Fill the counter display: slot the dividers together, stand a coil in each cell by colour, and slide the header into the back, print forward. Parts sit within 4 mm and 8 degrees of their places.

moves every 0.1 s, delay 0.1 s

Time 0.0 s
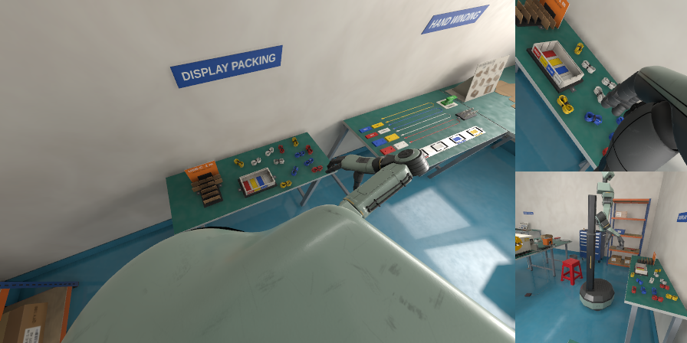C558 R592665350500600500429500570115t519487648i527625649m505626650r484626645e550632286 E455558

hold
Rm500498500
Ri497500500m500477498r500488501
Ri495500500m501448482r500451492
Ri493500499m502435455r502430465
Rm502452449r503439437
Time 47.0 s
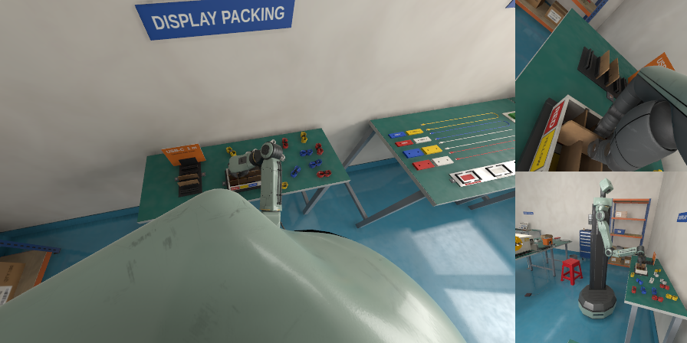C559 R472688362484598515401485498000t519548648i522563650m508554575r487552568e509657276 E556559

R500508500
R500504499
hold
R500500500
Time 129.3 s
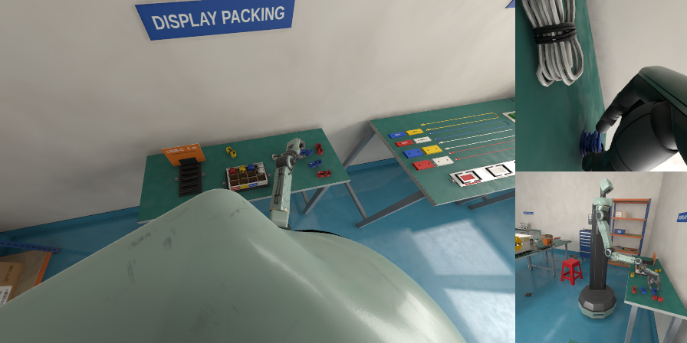C559 R561696407571566525484481597017t519531649i520582650m508553590r486549580e514656279 E556559

Ri501491498
Rm500500496r500500496
R499498499m500500496r500500497
R496488498502503504500m500500496r500500497
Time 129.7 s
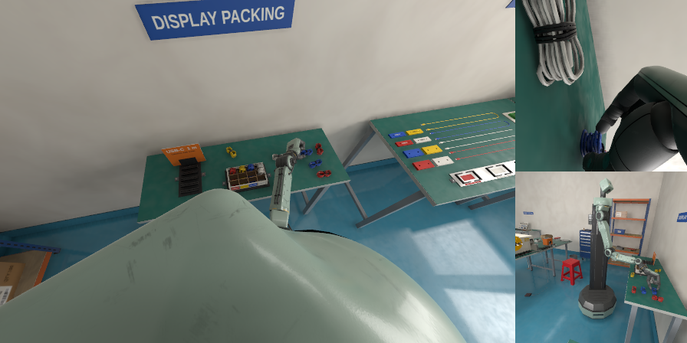C559 R561696407571566525484481597015t519532649i520580650m508553585r486549575e514656279 E556559

R490476495506506508500m500500496r500501497
R479468487512510515500
R468465479517514521500m500500496r500501497
R463464474519516522500
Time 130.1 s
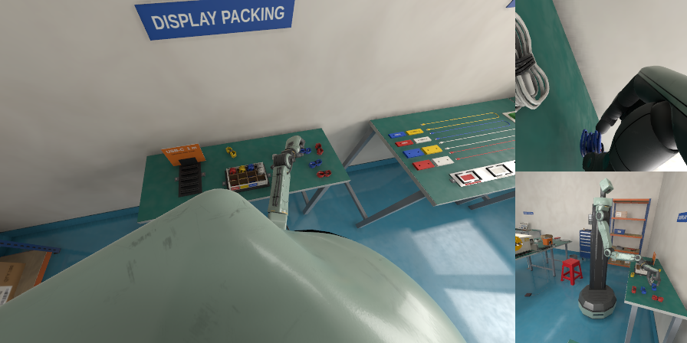C559 R554685403562574526500467594015t519532649i520581650m508553580r486550571e511658272 E556559

R461466471519515521500m500500497r500501497
R461469470518514520500
R460471468518514520500t502509498m500501498r500501498
R459474466517514520500
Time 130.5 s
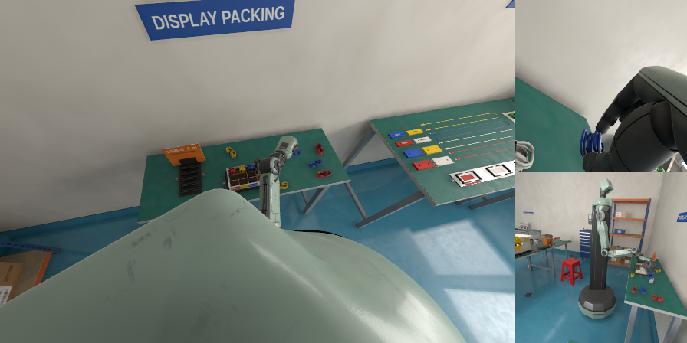C559 R536671391543582538534447578015t519532649i520581650m508553577r486551568e508661258 E556559

R458477466517513521500
R458480465517513523500
R458484465516513525500
R459489466515514527500
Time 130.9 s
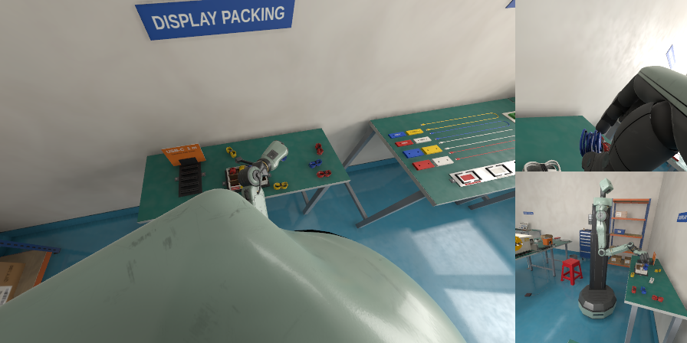C559 R517661376523581553566447553016t520532649i520581650m508553576r486551568e507662248 E556559

R460494468514514527500
R464501472514514527500
R469507477513514526500
R474514481512513525500
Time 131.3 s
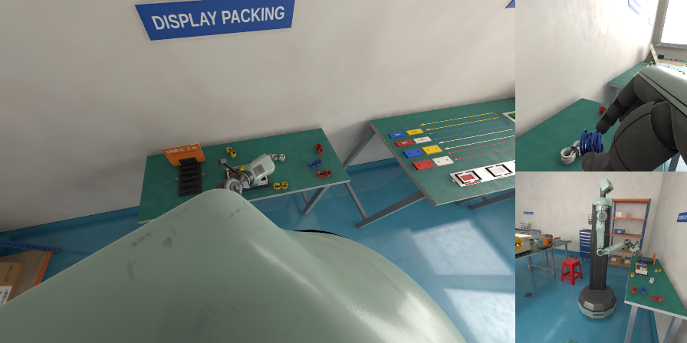C559 R499659363504573569592471525016t520532649i520581650m508553576r486551568e509662243 E556559

R479521486512513524500
R485525492510512520500
R491526496507508513500
R496520499504504507500
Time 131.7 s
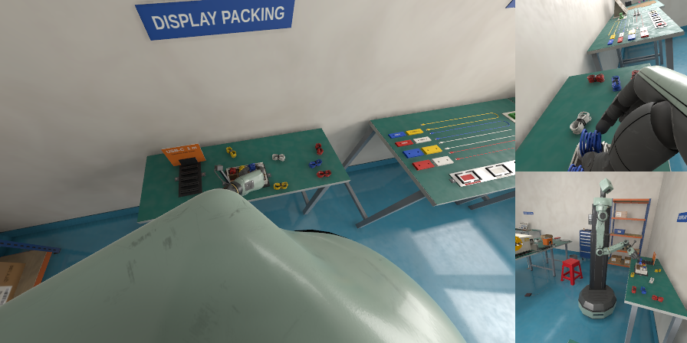C559 R491667358496560580600500505016t520532649i520581650m508553576r486551568e510662241 E556559

R499510499
hold
hold
hold
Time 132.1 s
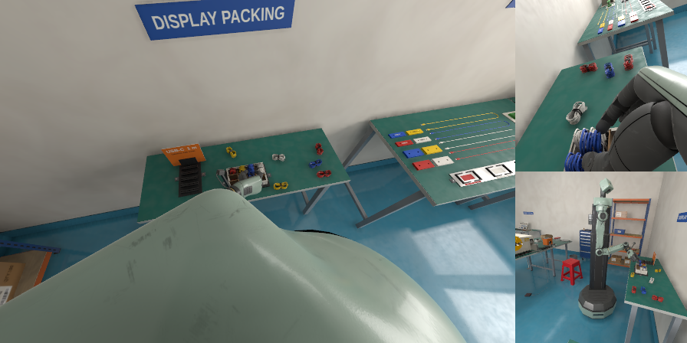C559 R490671357496557582600504503016t520532649i520581650m508553576r486551568e511662240 E556559

R498505506t500509498m500501500r500501500
R497509510
R498509507
R499507501
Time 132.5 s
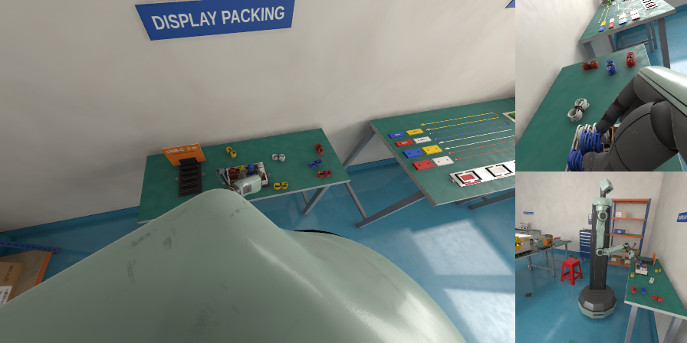C559 R489674360496558582600504503016t519532649i520581650m508554576r486552567e510662242 E556559

R501503494
R502501491499500500500
R501503497496500500500
R499507506492500499500
